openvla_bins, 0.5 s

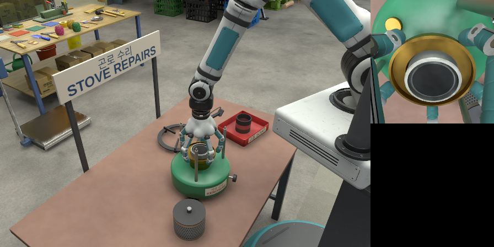R 53 96 1068, 1 83 56, -20 56 -81, 107, tips 0 -62 147, 59 -19 147, 36 49 146, -36 49 146, -59 -19 147. Base. Camera 1476, -2 -83 -56

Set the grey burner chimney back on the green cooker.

128 114 118 128 128 128 214 128 119 128 138 124 128 134 137 128 121 137 128 118 125 128 128 128 128
